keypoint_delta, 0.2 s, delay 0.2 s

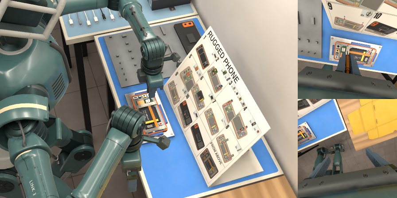R -24 1107 624, 0 100 0, 15 0 -99, 110. L 38 1272 1005, 0 100 0, 26 0 -97, 12. Base. Camera 1360, 2 79 61, 100 -2 0

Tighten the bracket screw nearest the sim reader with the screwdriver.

R500500500 L510499505511500521491500477
